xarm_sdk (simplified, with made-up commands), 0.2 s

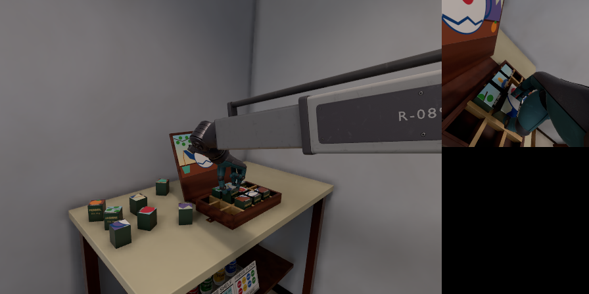R 757 81 75, -4 -10 -99, 40 -91 8, 37, tips 15 16 122, 24 68 123, 6 68 123, -8 29 64, -17 31 56. Base. Camera 58 418 390, 90 -38 -22, -38 -93 4
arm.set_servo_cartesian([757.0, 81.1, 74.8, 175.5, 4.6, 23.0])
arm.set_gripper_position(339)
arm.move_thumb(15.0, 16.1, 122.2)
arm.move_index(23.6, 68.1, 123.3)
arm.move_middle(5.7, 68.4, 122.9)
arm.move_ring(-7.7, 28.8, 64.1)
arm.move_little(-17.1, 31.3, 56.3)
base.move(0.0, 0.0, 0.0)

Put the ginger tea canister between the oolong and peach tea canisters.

arm.set_servo_cartesian([755.2, 78.4, 70.1, 177.3, 2.7, 23.1])
arm.set_gripper_position(203)
arm.move_thumb(15.6, 28.1, 120.2)
arm.move_index(22.8, 60.7, 121.5)
arm.move_middle(6.4, 63.1, 121.6)
arm.move_ring(-7.8, 29.0, 63.2)
arm.move_little(-16.5, 30.9, 57.3)
base.move(-0.1, 0.0, 0.0)
